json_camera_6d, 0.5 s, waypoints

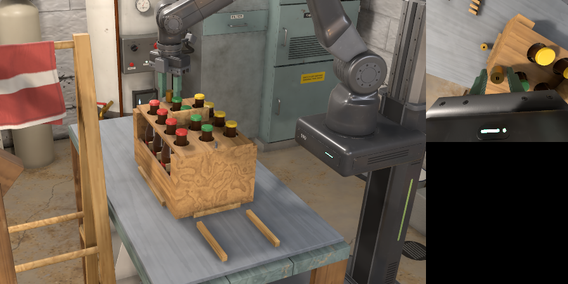R -121 -134 1478, -3 90 44, 82 27 -50, 38. Base. Camera 741, 3 -90 -44
{"arm": {"position": [-0.121, -0.134, 1.478], "rotation": [0.567, -0.350, 0.746, 0.823, 0.272, -0.498], "gripper": 0.038}, "base": [0.000, 0.000, 0.000]}

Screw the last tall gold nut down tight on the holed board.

{"arm": {"position": [-0.125, -0.192, 1.455], "rotation": [0.413, -0.337, 0.846, 0.909, 0.211, -0.359], "gripper": 0.038}, "base": [0.000, 0.000, 0.000]}
